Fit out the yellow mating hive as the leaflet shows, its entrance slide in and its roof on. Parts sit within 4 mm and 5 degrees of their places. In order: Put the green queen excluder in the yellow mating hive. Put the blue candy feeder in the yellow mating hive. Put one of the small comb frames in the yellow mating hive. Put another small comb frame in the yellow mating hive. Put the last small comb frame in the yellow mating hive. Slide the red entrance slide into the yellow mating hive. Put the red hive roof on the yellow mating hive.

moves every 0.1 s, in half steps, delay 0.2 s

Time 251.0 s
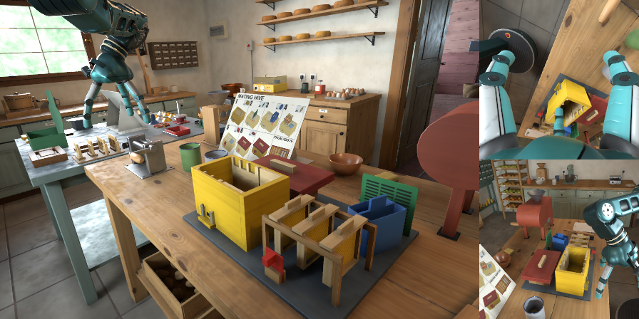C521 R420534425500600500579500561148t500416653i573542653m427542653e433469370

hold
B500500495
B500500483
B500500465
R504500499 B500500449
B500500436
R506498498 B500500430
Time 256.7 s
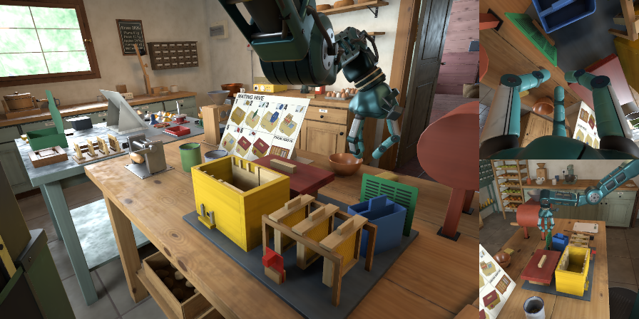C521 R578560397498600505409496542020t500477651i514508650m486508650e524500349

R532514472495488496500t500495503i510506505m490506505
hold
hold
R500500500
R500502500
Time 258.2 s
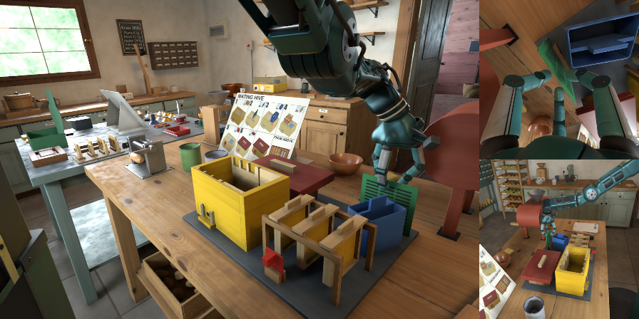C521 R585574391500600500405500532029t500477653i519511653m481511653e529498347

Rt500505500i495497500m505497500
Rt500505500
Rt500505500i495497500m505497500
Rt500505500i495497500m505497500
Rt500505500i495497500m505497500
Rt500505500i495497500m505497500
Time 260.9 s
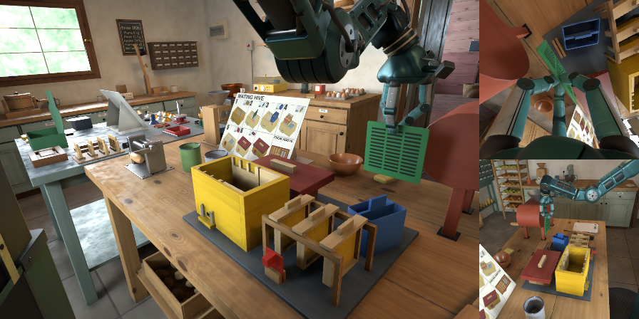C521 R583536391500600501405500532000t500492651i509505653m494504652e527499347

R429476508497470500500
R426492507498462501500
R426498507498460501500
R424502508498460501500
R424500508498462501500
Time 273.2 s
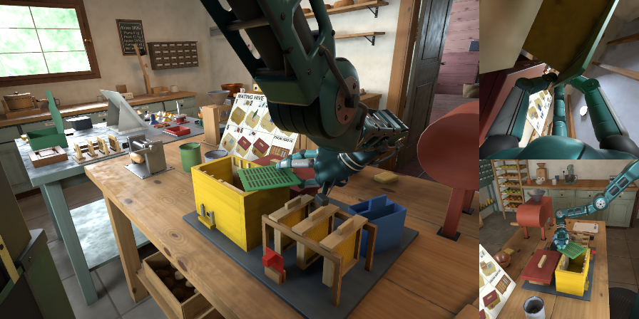C521 R526567404420521557483402512004t500487654i508504654m493504654e524514331

Rt500519490i480489485m520488484
Ri481489486
R500500500499500498500m519489486
hold
hold
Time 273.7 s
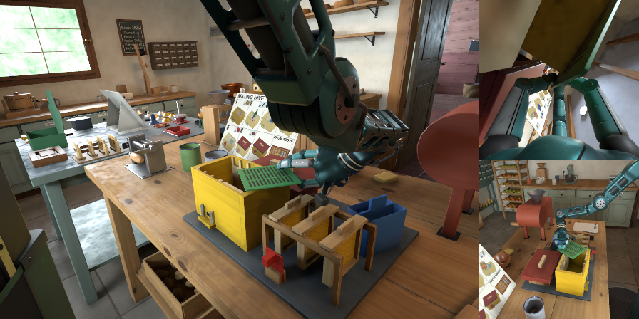C521 R526567404420521557483402512000t500488653i506504652m494503652e524514331

R499486498
R499468498
R500458500
R500456500
R500456500
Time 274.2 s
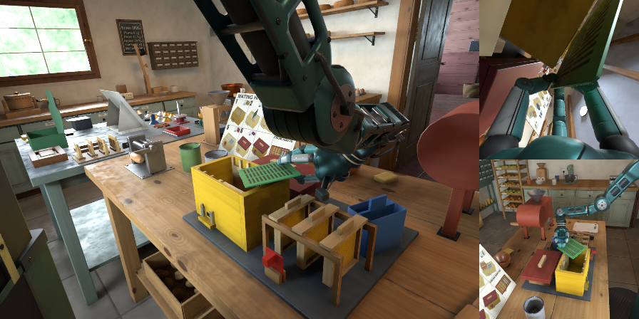C521 R526562404421522557482402512000t500489652i506503652m494503652e522516329

R500456500
R500456500
R500460500
R500474500
hold
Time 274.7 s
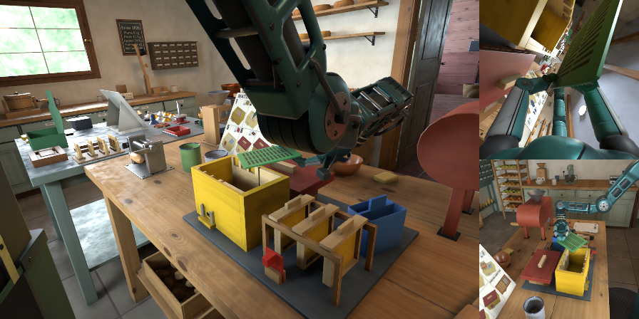C521 R526551404421522557482402512000t500489652i506503652m494503652e520517328

hold
hold
B499500500
B491500500
B477500500
B461500500
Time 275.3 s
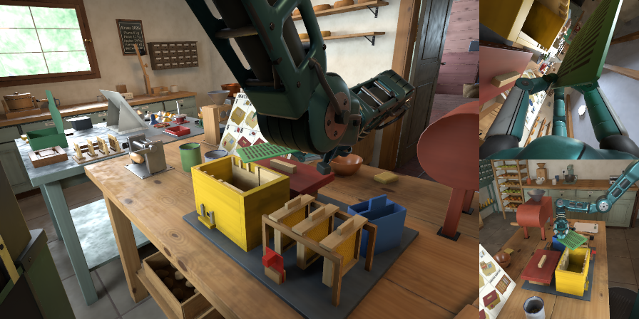C521 R526550404421521557482402512000t500489652i506503652m494503652e520517327

B449500500
B443500500
B443500500
B449500500
B461500500
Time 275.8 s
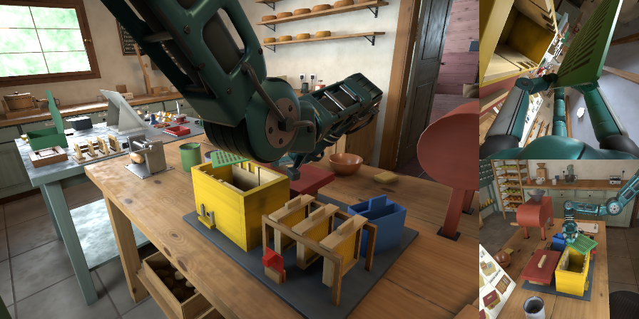C521 R503549397420522557482402512000t500489652i506503652m494503652e496517321

B476500500
hold
hold
hold
hold
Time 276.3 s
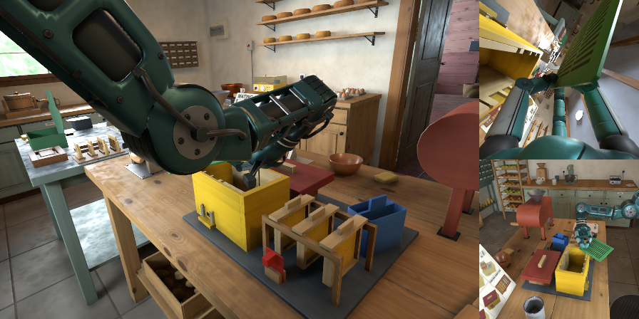C521 R489549394421522557482402512000t500489652i506503652m494503652e485517318

hold
hold
R503494510492496486500
R512492523484492475500
R519488533481490467500
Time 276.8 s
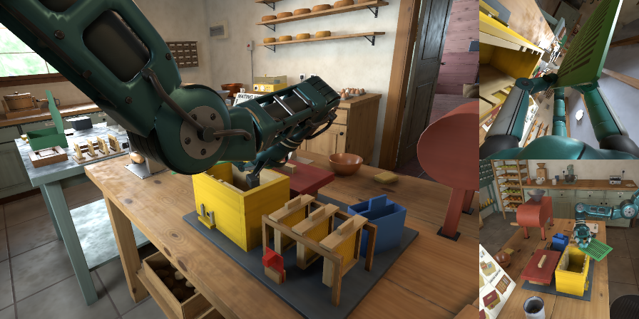C521 R490550394421522557482402512000t500489652i506503652m494503652e485517319

R520488535480492465500
R523482538481496464500
R524478537481498464500
R527476537483500463500
R530474540484502462500
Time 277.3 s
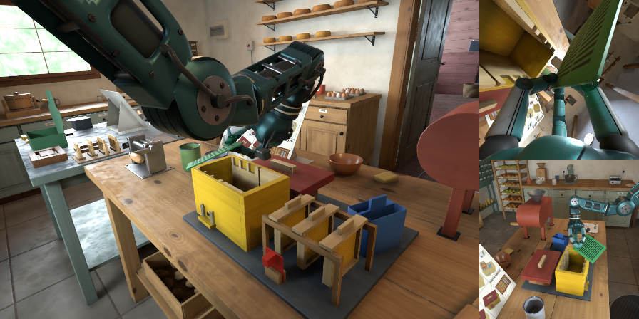C521 R495547402429553545454415526000t500489652i506503652m494503652e487508331

R531470542487504462500
R531468542489506461500
R527464540489508461500
R526462538492508462500
R524460537493508460500
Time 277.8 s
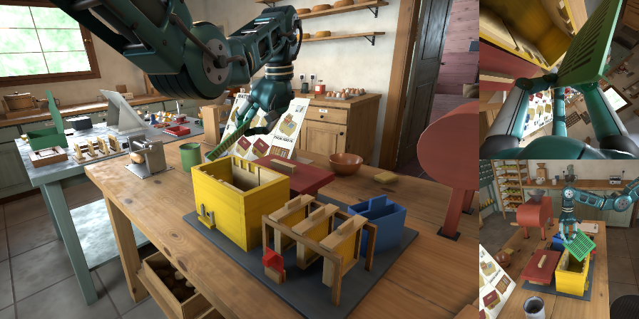C521 R504541412452579539430439537000t500489652i506503652m494503652e485499343

R523460535493510460500
R520460535494512462500
R516460533497512462500
R511462529499512461500
R507466522499514461500
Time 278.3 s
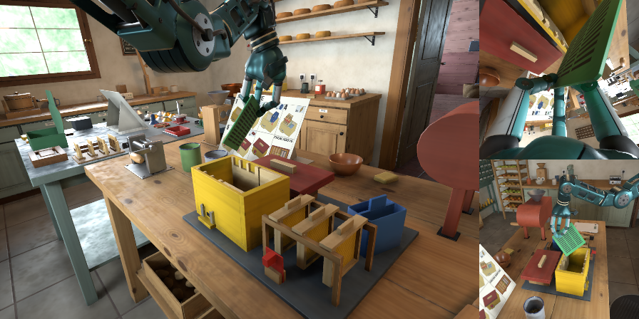C521 R511531421485592536418468547000t500489652i506503652m494503652e479491352

R503470518502514462500
R498476511503516463500
R490488503507518465500
R484500492510520466500
R478516477511522467500
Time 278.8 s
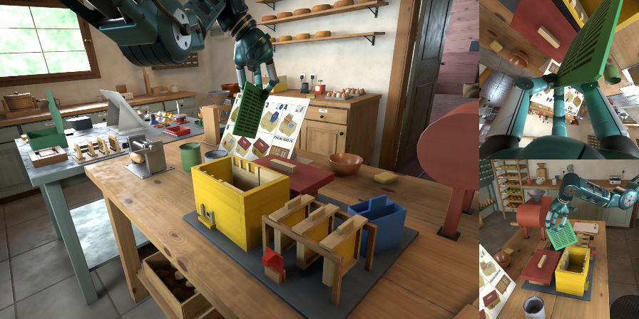C521 R513523426521591536418496558000t500489652i506503652m494503652e469492355

R473530460513524471500
R469546441515526477500
R469554424517526480500
R474550425514522485500
R482542434510518490500
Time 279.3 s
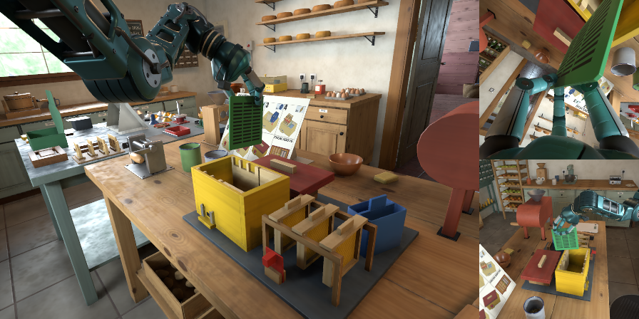C521 R507530417550577538433507574000t500489652i506503652m494503652e457509343

R490524463506510495500
R497510485
hold
hold
hold
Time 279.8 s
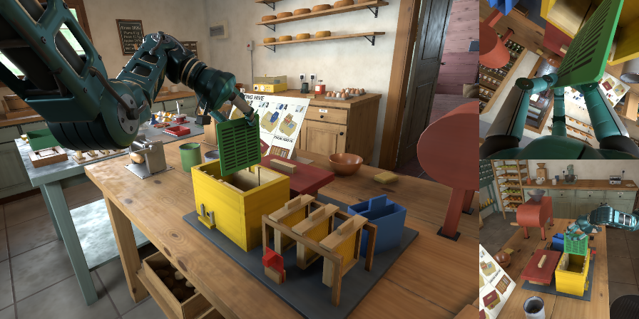C521 R504536405559571538441506581000t500489652i506503652m494503652e454516335

R500504500498500501500
R501508502500500503500
R502510503500500503500
R502510503500500503500
R501510502
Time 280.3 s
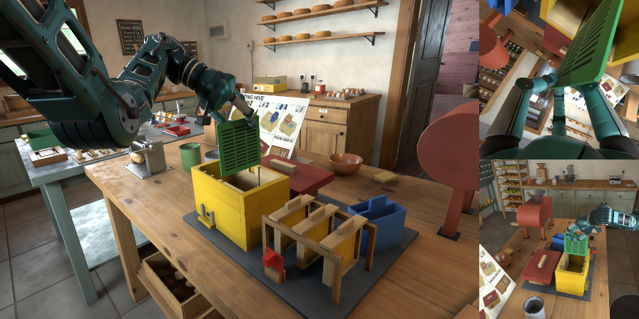C521 R504538406558572538441505581000t500489652i506503652m494503652e454516335

R502512499
R500512497
R499512498
R500510500
R500510500
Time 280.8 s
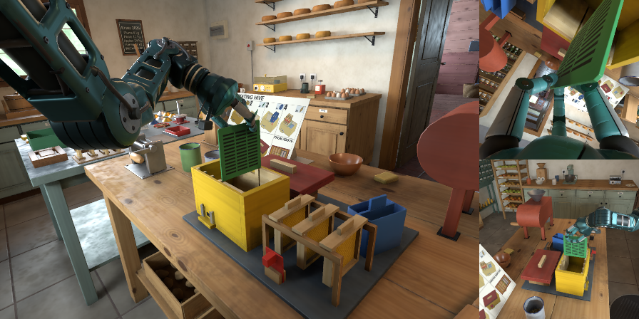C521 R505540406558572538441505581000t500489652i506503652m494503652e455516335

hold
hold
R500500500
hold
R500504500
R500522500
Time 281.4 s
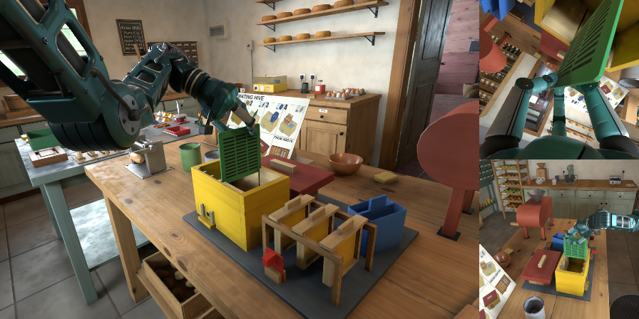C521 R505542406558572538441505580000t500489652i506503652m494503652e455516334

R500546500
R499562498
R499570498
R499572498
R502570499
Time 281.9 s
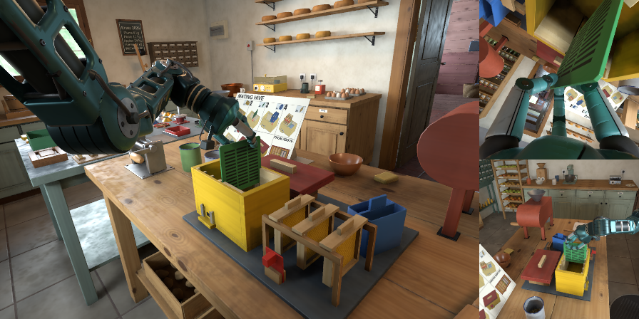C521 R505554406558572538441505581000t500489652i506503652m494503652e454517333

R500568500
R500564500
R499548498
R499532498
R500516500
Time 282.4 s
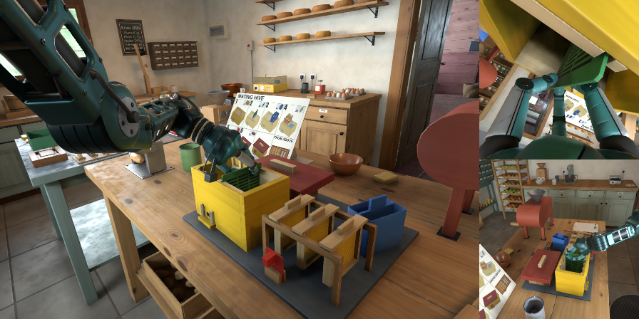C521 R505571406558572538441505581000t500489652i506503652m494503652e455516334

R500506500
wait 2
Rt500513493i486492490m514492490
Rt500504498i495497497m505497497
Rt500499500i501500500m499500500
Rt500499500i501501500
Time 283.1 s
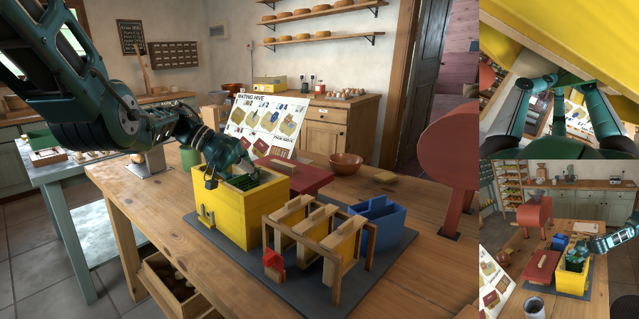C521 R504572406558572538441505581000t500489652i506503652m494503652e455516334

Rt500499500i502501500m499501500
Rt500498500i502501500m498501500
Rt500495500i506504500m493504500
Rt500494499i507504500m492505500
Rt500497499m494504500
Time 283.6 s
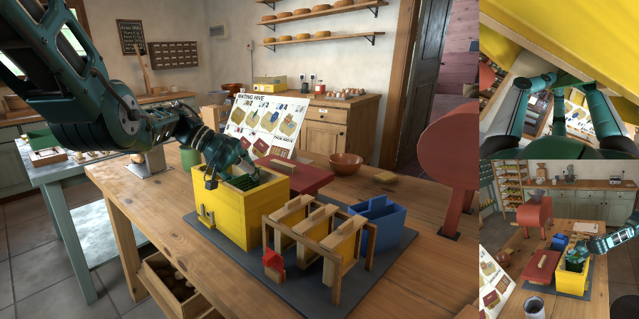C521 R505573406558572538441505580008t500485653i509505652m491505652e455516334

Rt500501500
Rt500502500
hold
Rm500500501
hold
hold
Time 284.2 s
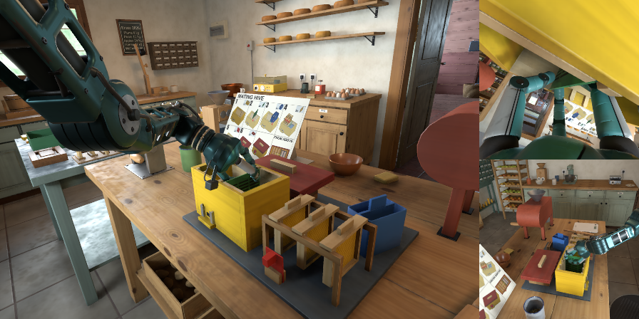C521 R505573406558572538441505581017t500483652i515509652m486508652e455516334

R500476500500498500500
R500452500496496501500t500497500i502501500m496502500
R503434500488490501500t500493500i505503500m493504500
R508432497480486503500m494503500
R532442486477482502500t500496500
R558458475477482502500
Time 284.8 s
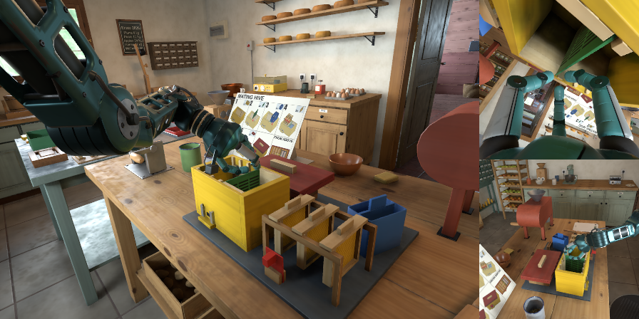C521 R505561406555576536436510576027t500478652i519511652m481511652e455517333

R580478461478480504500
R592490457478480504500
R597498453478480504500
R597500453480480503500
R596500455481480504500
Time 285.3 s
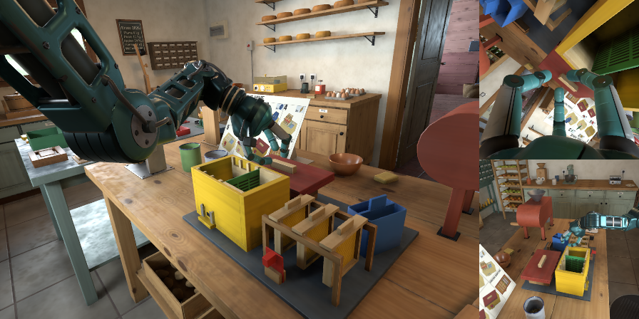C521 R524555396546584528423522560030t500477652i520512652m480512653e464519328

R596498455481480504500
R597498456481480504500
R596500455481480504500
R596498455482478506500
R596498455483478507500
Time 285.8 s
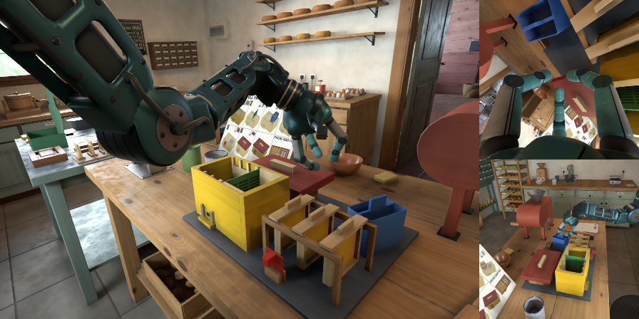C521 R549556384537591520413527541030t500477652i520512652m480512653e476517325

R594508456483478507500
R586518459482478506500
R560536471485480506500
R534548485489482505500
R511536495494490502500
